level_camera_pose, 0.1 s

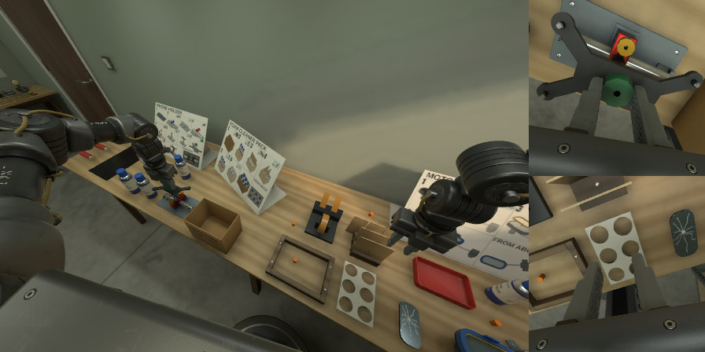R 372 486 206, 1 100 0, 83 0 -56, 31. L -413 585 514, -1 100 0, 96 1 -29, 29. Base. Camera 727, 0 71 70, 100 0 0
R593621302501600500583500444031 L397646378499600500596501471029 B500500500

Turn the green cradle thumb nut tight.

L397646378500600499581500441000
